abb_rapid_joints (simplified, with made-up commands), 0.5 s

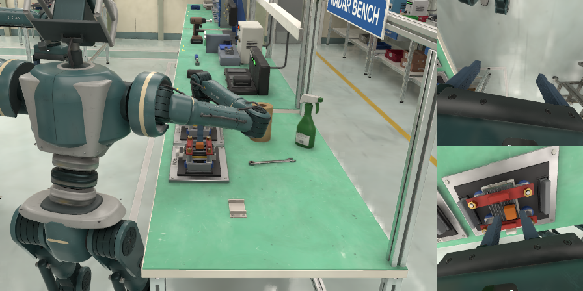R joints 62 57 -59 114 -102 101 127, 415 -256 974, 1 0 -100, -96 -27 -1, 36. L joints -15 127 37 123 -51 84 -132, 328 256 1162, 0 0 -100, 0 100 0, 110. Torso joints 428. Base. Camera -1142 -662 1619, 90 19 -39, 22 -97 3
T_ROB_R: MoveAbsJ [61.7,56.6,-59.3,114.3,-101.8,101.4,126.9], v10, fine, tool0;
T_ROB_R: g_MoveTo 36.4;
T_ROB_L: MoveAbsJ [-15.1,126.9,37.3,123.1,-50.8,84.3,-131.9], v10, fine, tool0;
T_ROB_L: g_MoveTo 110.0;
Set_torso [427.6];
Set_base [0.0,0.0,0.0];

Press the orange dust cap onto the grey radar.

T_ROB_R: MoveAbsJ [69.4,57.0,-61.4,114.2,-96.1,104.1,128.3], v80, fine, tool0;
T_ROB_L: MoveAbsJ [-15.2,126.9,37.2,123.1,-50.9,84.2,-131.9], v10, fine, tool0;
Set_base [0.1,0.1,0.0];
